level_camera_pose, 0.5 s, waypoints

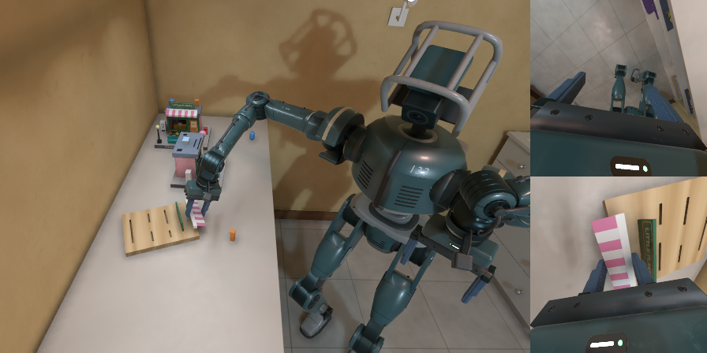R -183 804 831, -29 95 -12, -87 -32 -37, 44. L 371 514 391, 0 100 0, -73 0 68, 110. Base. Camera 1624, 5 60 80, 100 -7 0
R454701458471595488413468463044 L593628348500600500427500568110 B500500500

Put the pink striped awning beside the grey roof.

R454686465471595489411468466033
